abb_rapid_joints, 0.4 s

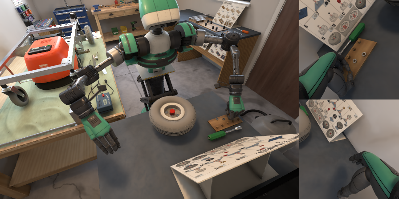R joints 76 65 -44 74 89 -78 -25, 584 -436 194, 0 0 -100, 89 46 0, 95, tips 15 -8 124, 21 102 126, 4 102 125, -12 103 122, -27 100 104. L joints 92 60 -100 97 74 -39 18, 577 231 8, 1 -1 -100, -90 43 -1, 2, tips 18 -34 106, 19 -57 108, 7 -44 65, -10 -41 58, -21 -41 52. Torso joints 232. Base. Camera 939 -349 690, -70 20 -69, 34 94 -7
T_ROB_R: MoveAbsJ [75.9,65.3,-44.0,73.8,88.7,-77.8,-24.6], vmax, fine, tool0;
T_ROB_R: g_MoveTo 95.3;
T_ROB_R: Set_thumb [15.1,-8.4,123.9];
T_ROB_R: Set_index [20.8,101.8,125.5];
T_ROB_R: Set_middle [4.1,101.8,125.2];
T_ROB_R: Set_ring [-12.3,102.7,121.6];
T_ROB_R: Set_little [-27.4,100.5,104.4];
T_ROB_L: MoveAbsJ [91.8,60.3,-99.5,96.8,74.2,-39.1,17.9], vmax, fine, tool0;
T_ROB_L: g_MoveTo 2.0;
T_ROB_L: Set_thumb [18.0,-33.8,106.1];
T_ROB_L: Set_index [18.9,-57.2,108.4];
T_ROB_L: Set_middle [6.7,-44.3,64.6];
T_ROB_L: Set_ring [-10.0,-41.4,57.7];
T_ROB_L: Set_little [-21.2,-40.8,52.4];
Set_torso [231.8];
Set_base [0.0,0.0,0.0];

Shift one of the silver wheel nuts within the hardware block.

T_ROB_R: g_MoveTo 95.4;
T_ROB_R: Set_thumb [14.8,-9.4,124.2];
T_ROB_R: Set_index [20.9,102.4,124.9];
T_ROB_R: Set_middle [4.1,101.6,125.2];
T_ROB_R: Set_little [-27.8,101.9,103.6];
T_ROB_L: MoveAbsJ [93.2,61.1,-98.5,98.0,75.3,-41.2,17.4], vmax, fine, tool0;
T_ROB_L: g_MoveTo 0.0;
T_ROB_L: Set_thumb [18.1,-36.6,104.4];
T_ROB_L: Set_index [19.6,-52.8,106.2];
T_ROB_L: Set_middle [6.8,-44.6,64.5];
T_ROB_L: Set_ring [-10.5,-41.7,57.3];
T_ROB_L: Set_little [-20.8,-40.8,52.3];
